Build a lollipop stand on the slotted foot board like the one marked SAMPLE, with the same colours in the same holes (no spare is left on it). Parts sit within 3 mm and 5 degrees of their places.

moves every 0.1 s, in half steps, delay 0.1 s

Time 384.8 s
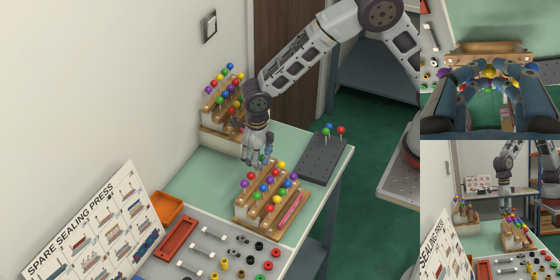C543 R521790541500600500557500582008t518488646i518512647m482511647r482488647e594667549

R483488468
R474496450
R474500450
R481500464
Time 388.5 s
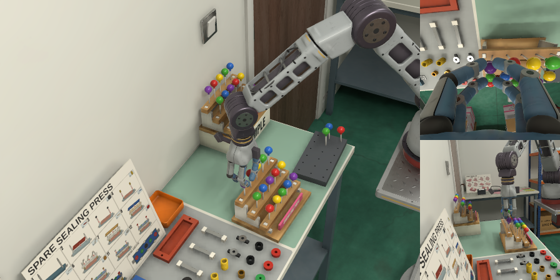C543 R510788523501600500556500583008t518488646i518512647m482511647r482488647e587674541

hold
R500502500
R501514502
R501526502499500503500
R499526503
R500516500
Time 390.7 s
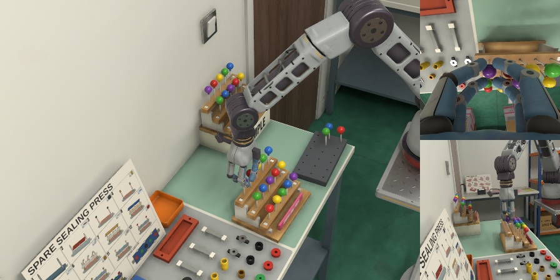C543 R510791526500600499556501583008t518488646i518512647m482511647r482488647e587673542

R538472529501500502500
R562490546
R579500557
R580504559500500500500
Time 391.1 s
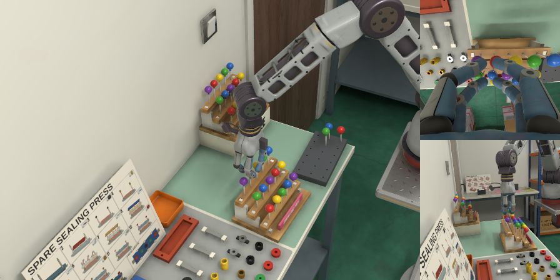C543 R519786533499600499556501583008t518488646i518512647m482511647r482488647e596666546

R580506559
R577510558501502502500
R565526547500500500500
R548540534501500497500
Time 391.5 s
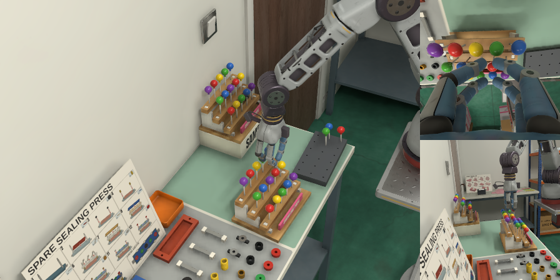C543 R535788544498600499557502582008t518488646i518512647m482512647r482488647e605660552

R525546519
R514536510501500496500
R503522503
hold
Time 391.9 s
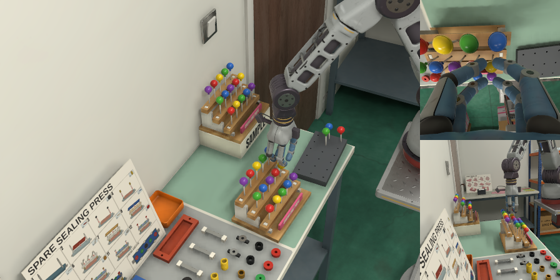C543 R540796548501600499557500582008t518488646i518512647m482511647r482488647e602662552

R500500500
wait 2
R500512500
R500524500502498499500
R500526500
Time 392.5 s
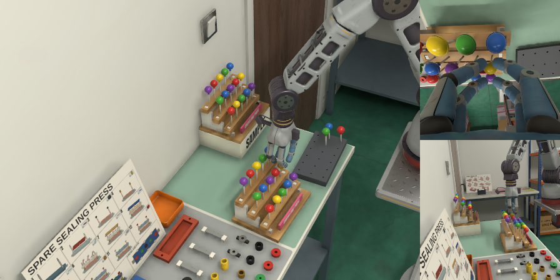C543 R540798548501600499557500582008t518488646i518512647m482511647r482488647e600663552

R502516499
R503510501
hold
R498502505
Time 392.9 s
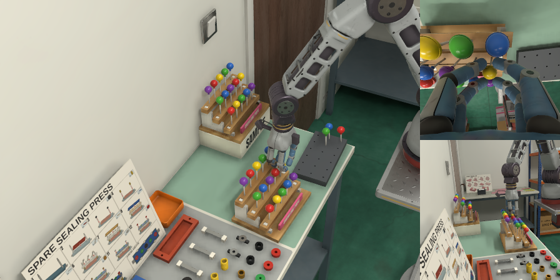C543 R540801548501600500556500583008t518488646i518512647m482511647r482488647e599664552

R496500508
R497500510
R497500510
R499500509
